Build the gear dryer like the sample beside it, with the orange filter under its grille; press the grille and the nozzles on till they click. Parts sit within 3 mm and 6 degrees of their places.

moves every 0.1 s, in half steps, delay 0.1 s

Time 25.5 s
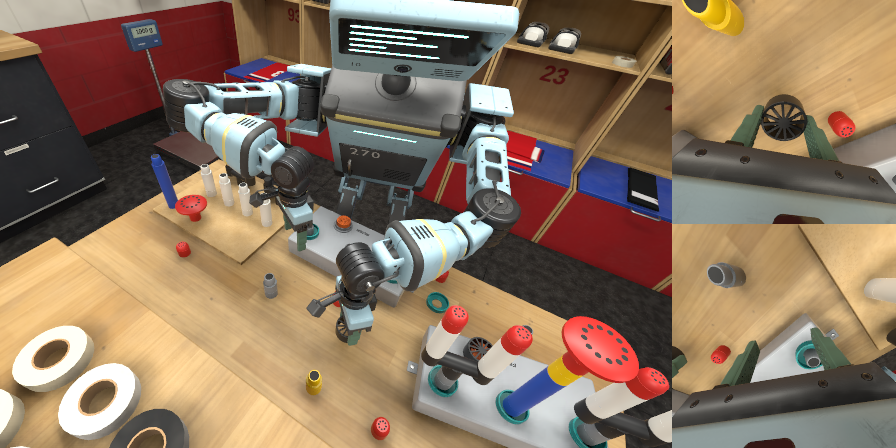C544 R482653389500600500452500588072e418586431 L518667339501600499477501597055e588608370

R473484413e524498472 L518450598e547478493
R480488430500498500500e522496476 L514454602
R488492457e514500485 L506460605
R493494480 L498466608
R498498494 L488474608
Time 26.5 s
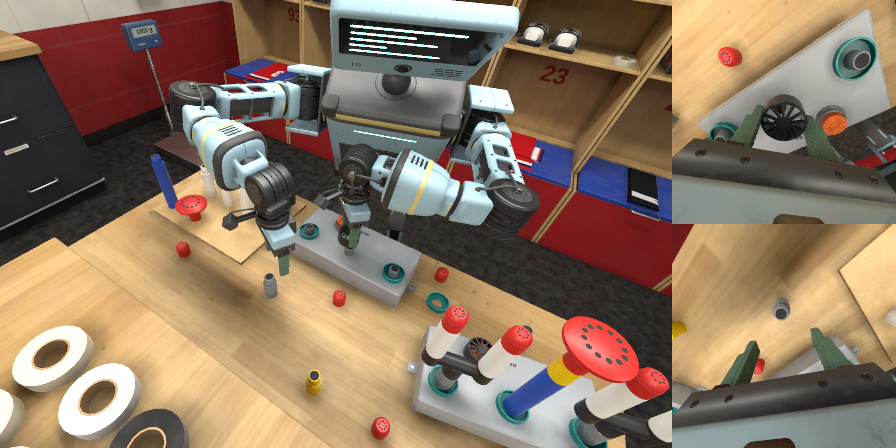C544 R475648368500600500451500587072e424585425 L517650394501600500477501597055e589601370

L481504544
R500502500 L490504520501500502500
hold
L501500502
hold
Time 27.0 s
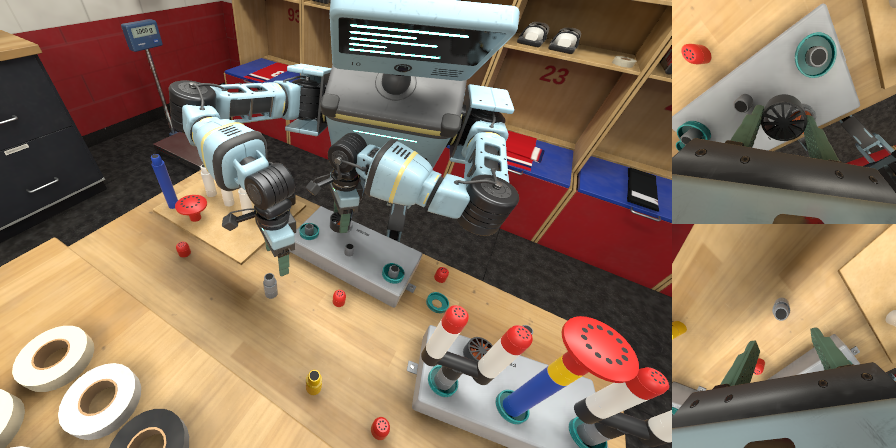C544 R475648368500600500451500587072e424585425 L513651405501600500477500597055e582601372

hold
hold
L506502521
L514506542
L515508546
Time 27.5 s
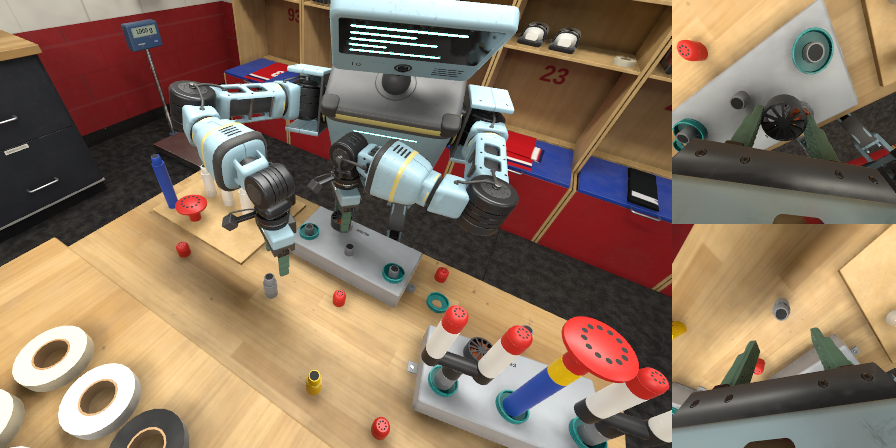C544 R475648368500600500451500587072e424585425 L514651408501600500477500597055e582601372

L512508536502500499500
L508512524
L504518512
L501528504
L501534502
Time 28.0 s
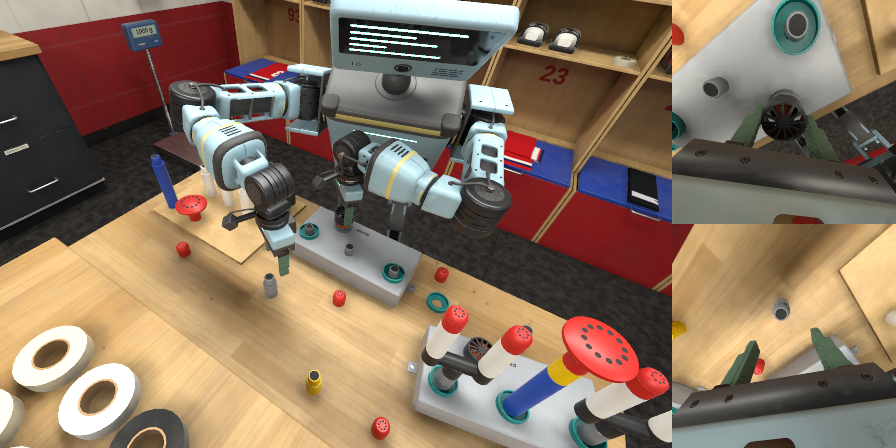C544 R475648368500600500451500587072e424585425 L516655415501600501477500597055e580604372

L500524500
hold
hold
hold
L500508500
L500518500
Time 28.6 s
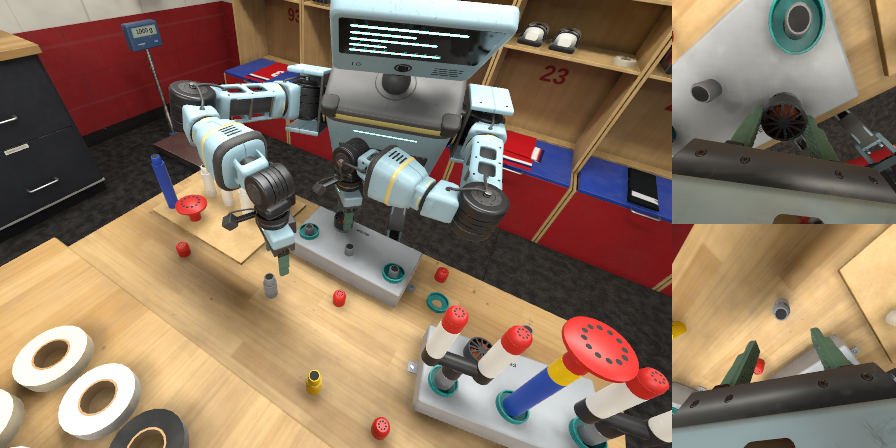C544 R475648368500600500451500587072e424585425 L516659415501600501477500597055e580606373

L500520500
L500522500
L500524500
L500522500
L500512500
L500504500
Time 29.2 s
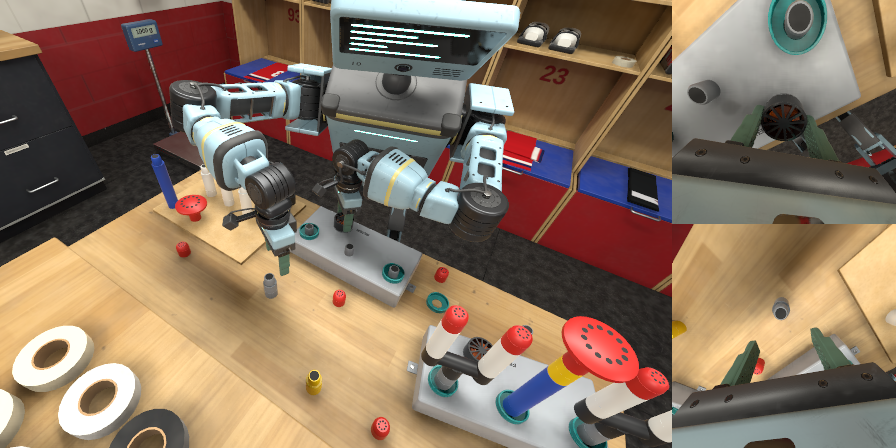C544 R476648368500600500451500587072e424585425 L516660415501600500477500597055e580607373

L500502500
hold
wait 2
R519510496500500500485 L500500500500500500525
R541520492
R564530489 L500498500
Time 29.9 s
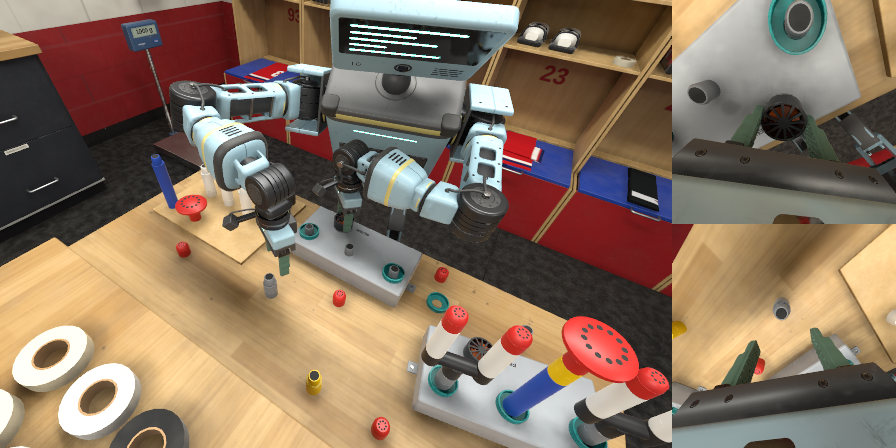C544 R477649368500600500451500587064e425585424 L516660415501600500477500597061e580607373

R578534487500502500500 L502494499e502488499
R585538484 L503476500
R585540484 L509458498
R585540484 L530454497
R582536484e569514459 L554464492
